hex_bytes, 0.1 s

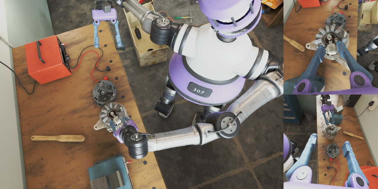R -165 620 469, 4 59 -81, -100 -2 -6, 73. L -148 817 208, -47 65 59, 78 -1 63, 34. Camera 977, -5 93 37, 100 5 0

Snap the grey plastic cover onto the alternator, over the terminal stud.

72F88D8BA7C975A83054A83180375C800800800A06
